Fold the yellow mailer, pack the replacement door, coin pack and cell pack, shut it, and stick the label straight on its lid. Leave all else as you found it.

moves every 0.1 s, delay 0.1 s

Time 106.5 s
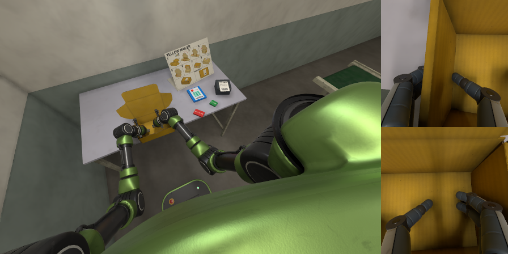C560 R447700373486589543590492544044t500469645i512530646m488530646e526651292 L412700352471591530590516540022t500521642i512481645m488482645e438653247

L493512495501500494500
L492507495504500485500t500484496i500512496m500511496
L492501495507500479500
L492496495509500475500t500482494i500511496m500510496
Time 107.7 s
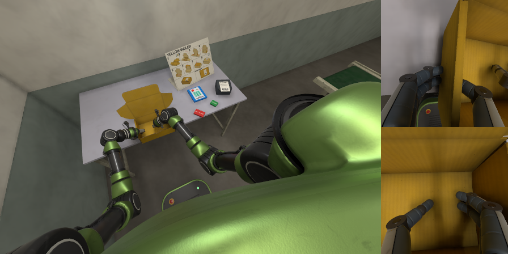C560 R448700373487590543590492544043t500470645i512530646m488531646e527651292 L412699350499591541590483540004t500511642i512491643m488489644e435653244

L503520501489500526500t500480489i500516493
L502523501489500523500t500479489m500517492
L501523500492500516500
Lt500480490i500519492m500518492
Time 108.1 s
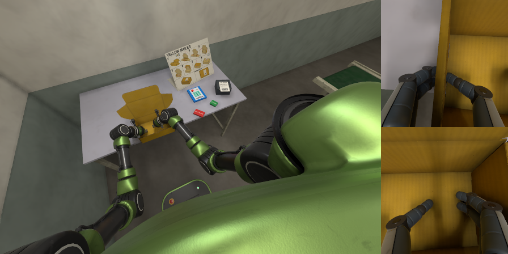C560 R447700374487589543590492544043t500470645i512530646m488530646e526651293 L411700352473591531591513540003t500508640i512488644m488489644e437653246

hold
hold
hold
R502512498 L497514498
R502511498 L498510498
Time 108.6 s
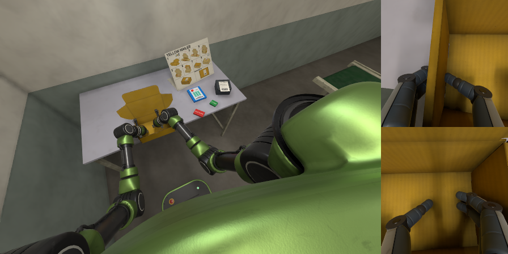C560 R447700374487589543590492544043t500469645i512530646m488530646e526651293 L412700352468590529590519540002t500507638i512487645m488488644e438653247

R502509498 L497505498
R501509499 L497502500498500499500
R497508508 L493501508
R492508519499499499500 L489502518499499500500
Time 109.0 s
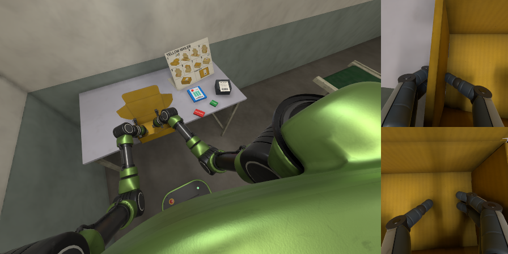C560 R447700373487590542589492544043t500470645i512530646m488530646e526651292 L412700351469591528590519540003t500507639i512487645m488488645e438653247

R488508529500498499500 L485502527499498500500
R485508535500497499500 L484502531
R485508536 L484502531500498499500
R486508534500498499500 L485502530500498499500
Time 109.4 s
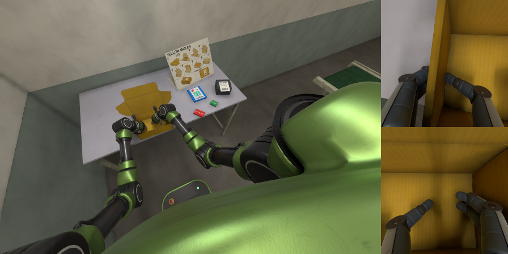C560 R443700381486590541588492546043t500470645i512530646m488530646e522648298 L408700359468591527589519541003t500507639i512487645m488488645e436650254

R491508525 L490502521
R496508515 L494502512500499500500
hold
hold
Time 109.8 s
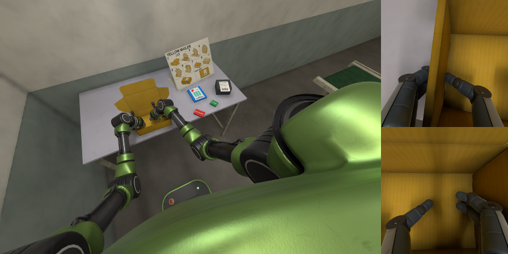C560 R440700388486590541588492547043t500469645i512530646m488529646e517643306 L405700366468591526588519543003t500507639i512487645m488488645e434647261

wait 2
Lt500491496i500511496m500511496
Lt500499500i500501500m500501500
Lt500501500i500499500m500499500
Lt500503500i500497500m500497500
Lt500504500i500497499m500497499
Li500497499m500497499
Lt500503500i500497500m500497500
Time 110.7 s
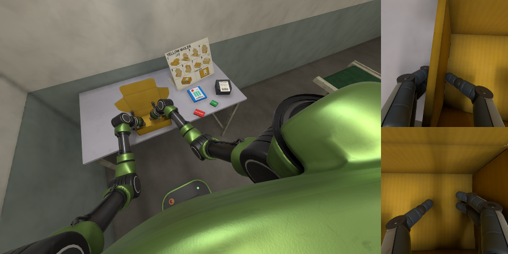C560 R440700388486590541588492547043t500469645i512530646m488529646e517643306 L405700366468591527588519543009t500510640i512484646m488485646e434647261

Li500498500m500498500
Lt500501501i500498501m500497501
Lt500505503i500497501m500497501
Lt500507504m500497501
Lt500508504m500497501
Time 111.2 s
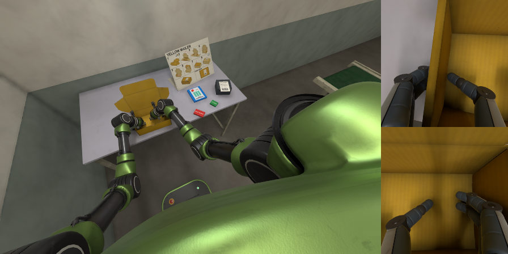C560 R440700388486590541588492547043t500469645i512530646m488529646e517643306 L405700366468591527588519543018t500515642i512480646m488481646e434647261

R503497501 L499492499502501495500t500507502i500497500m500497500
R505477500 L497477498506503486500t500507502i500498500
R510457499 L496460497508504483500t500505502m500498500
R515440497i500501500m500501500 L496444496507504486500t500502501
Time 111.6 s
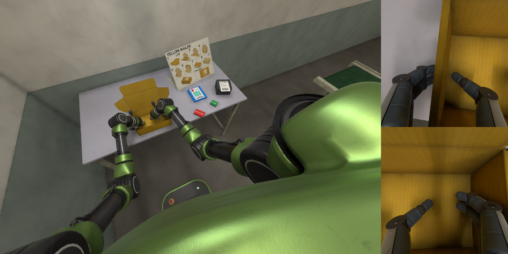C560 R441697388486590541588492547044t500469645i512530646m488529647e517643305 L405697365476592530590510542029t500523645i512478646m488478646e433647260

R521436494 L495438489
R521445494 L495447484
R514465496 L495467487
L498486492
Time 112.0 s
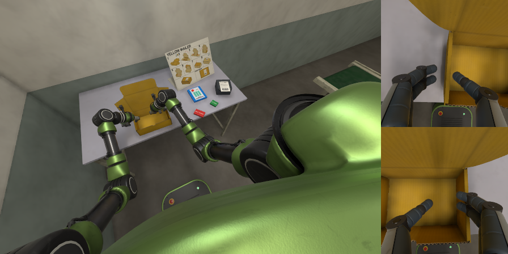C560 R447677387486590542588492547044t500469645i512530646m488530647e520645304 L403678361485592535592500539030t500524646i512478646m488477646e430647258

hold
R501498500
hold
hold
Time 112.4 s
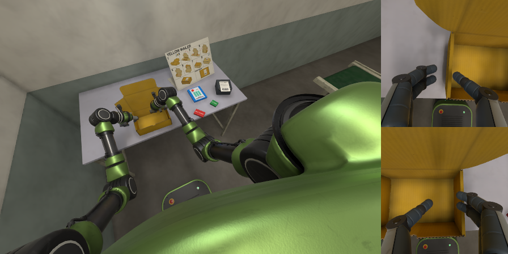C560 R447676386487590541588492547044t500469645i512531646m488530647e520645304 L403677360485593535592500539030t500524646i512478646m488477646e430647258

hold
R505490498 L499490494
R512483499499502500500 L496483488500499500500
R530482504498511499500 L488485482501497500500
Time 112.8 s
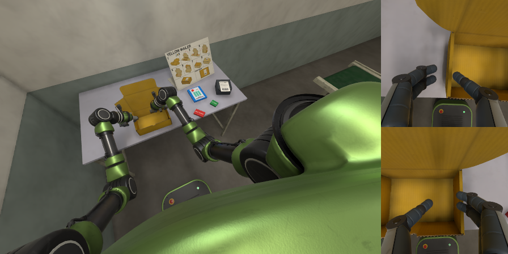C560 R449674386487590541588492547044t500469645i512531646m488530647e521645304 L402675359485593535592500540030t500524646i512478646m488477646e430647257

R548488511496521497500 L481495479502496500500
R562493515494530497500 L476504477503494500500
R568495516494535497500 L473508476503494500500
R570495515494537498500 L473508476503493501500
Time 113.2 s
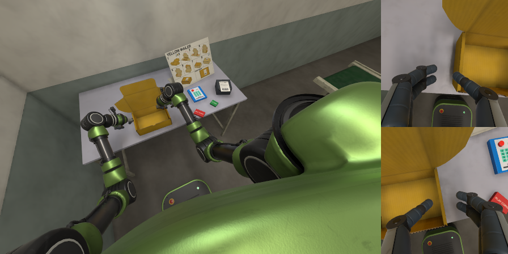C560 R463671390498592539596491527044t500469645i512531646m488530647e524646304 L396674353484592536590499544030t500524646i512478646m488477646e429649254

R570496515494539499500 L473508476503493501500
R568498518494540500500 L474508475503493501500
R564501523495541502500 L474508473503493501500
R559505532496541503500 L475507473503493501500
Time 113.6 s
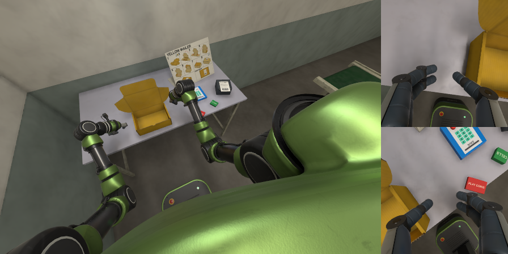C560 R485670395513595529598491485044t500469645i512531646m488530647e529648303 L388676346480590538586498550030t500524646i512478646m488477646e430651248

R554509541498541503500 L476507472503493501500
R549513549499539503500 L476506472504493501500
R545516553500536503500 L477507470504493501500
R544516555501533504500 L478506470504493502500
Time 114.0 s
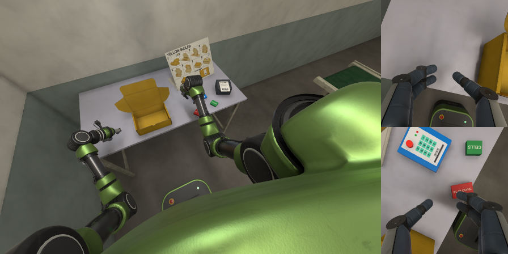C560 R504674411521596517579493439044t500469645i512531646m488530647e532644312 L378679336476588540582496558030t500524646i512478646m488477646e431653239

R545516555502532504500 L479506469503492502500
R547515554504530504500 L480505469503492502500
R546514550504528503500 L481504470503492502500
R534510535504520502500 L487503477
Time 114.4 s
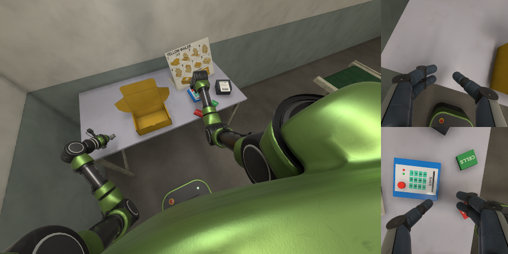C560 R517678426521597511557497418044t500469645i512531646m488530647e534639321 L372681327471587541577496563030t500524646i512478646m488477646e434654235

R519505519
hold
L499500498
hold
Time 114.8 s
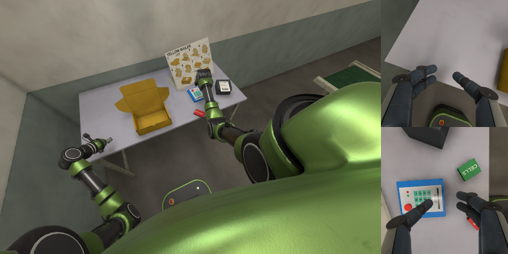C560 R524681433522597511545500411044t500469645i512531646m488530647e536635327 L370681323469586541575495566030t500524646i512478646m488477646e436655231

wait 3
L500499500
hold
hold
L500500499
hold
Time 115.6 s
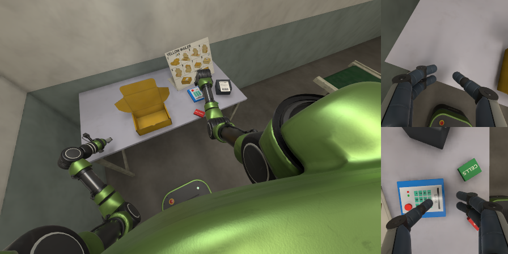C560 R524681433522597511545500411044t500469645i512531646m488530647e536635326 L369681323469586541575496566030t500524646i512478646m488477646e435655232

hold
B504501499
B514505498
B527511495
B538515493
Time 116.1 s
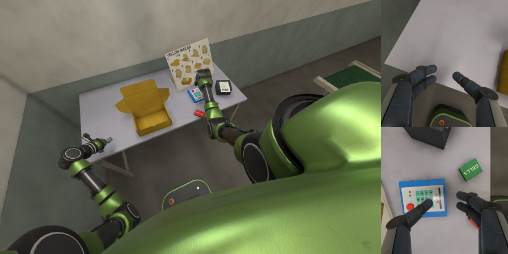C560 R523680434521597512545501411044t500469645i512531646m488530647e533635329 L368681324469586541575496566030t500524646i512478646m488477646e433655234

B542516492
B538514494
B528511495
B514505497
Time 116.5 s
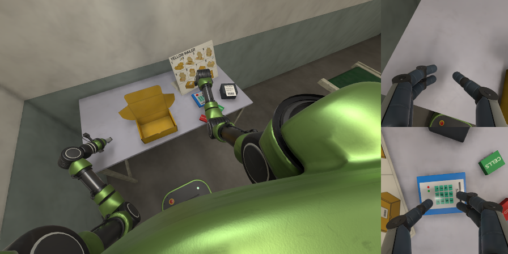C560 R524681433522597511545499411044t500469645i512531646m488530647e538635324 L370683322469586540575496566030t500524646i512478646m488477646e438655229

hold
hold
hold
hold
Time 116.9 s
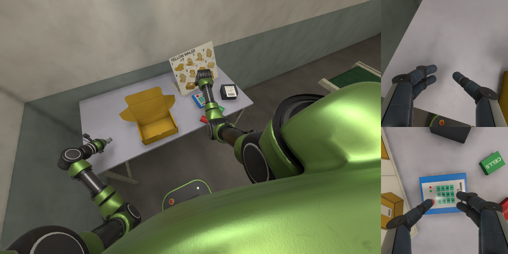C560 R523680434521597512545501411044t500469645i512531646m488530647e535635327 L369681323469586541575496566030t500524646i512478646m488477646e435655232

hold
hold
hold
hold
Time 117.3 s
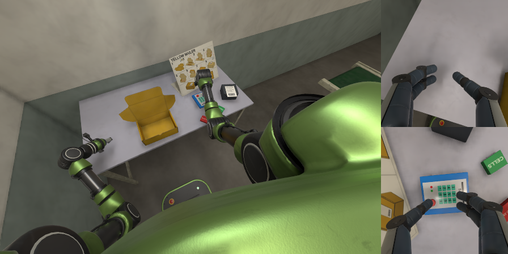C560 R524681433522597511545500411044t500469645i512531646m488530647e536635326 L370682323469586541575496566030t500524646i512478646m488477646e436655231

hold
hold
hold
hold
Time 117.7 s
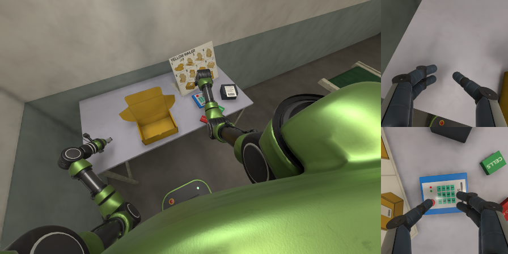C560 R524681433522597511545500411044t500469645i512531646m488530647e535635327 L369681323469586541575496566030t500524646i512478646m488477646e435655232

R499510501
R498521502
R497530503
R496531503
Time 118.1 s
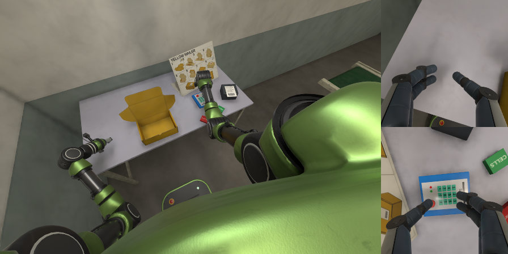C560 R523685434522597511545500411044t500469645i512531646m488530647e535635327 L369681323469586541575496566030t500524646i512478646m488477646e435655232

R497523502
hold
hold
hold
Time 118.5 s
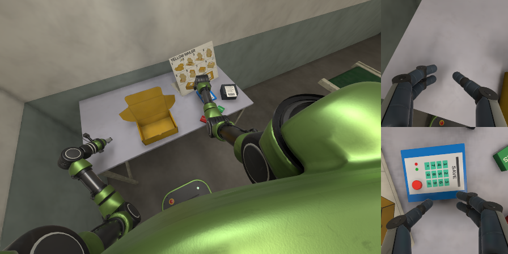C560 R522692435522597511545500411044t500469645i512531646m488530647e535634328 L369682323469586541575496566030t500524646i512478646m488477646e435655231

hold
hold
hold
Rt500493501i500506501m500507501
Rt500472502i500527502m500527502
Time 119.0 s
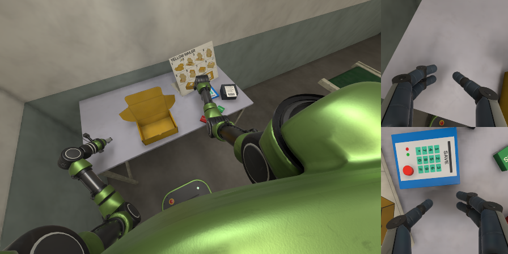C560 R522692435522597511545500411044t500469645i512531646m488530647e535634328 L369682323469586541575496566030t500524646i512478646m488477646e435655232

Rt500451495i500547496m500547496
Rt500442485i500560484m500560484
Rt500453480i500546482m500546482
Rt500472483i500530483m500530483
